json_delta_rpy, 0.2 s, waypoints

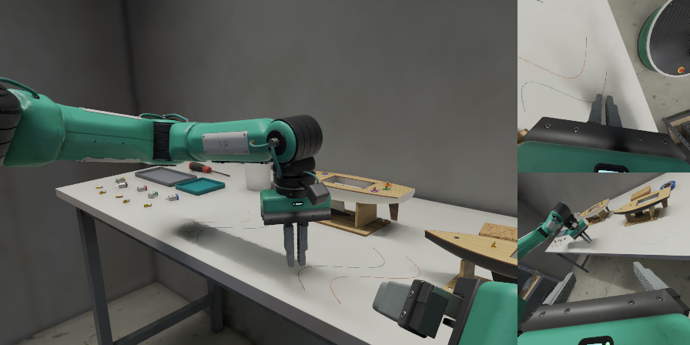R 608 -66 975, -2 90 -43, 89 -18 -42, 110. L 520 350 833, 0 1 -100, -99 -13 0, 8. Camera 477 -300 1153, -2 97 -25, 100 1 -4

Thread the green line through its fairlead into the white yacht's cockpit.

{"right": {"position": {"x": 0.1, "y": -0.2, "z": -0.1}, "rotation": {"roll": 0.1, "pitch": -0.1, "yaw": 0.0}}, "left": {"position": {"x": 2.9, "y": -12.4, "z": -10.0}, "rotation": {"roll": 1.5, "pitch": 0.1, "yaw": -0.8}, "grip": 0.08}}
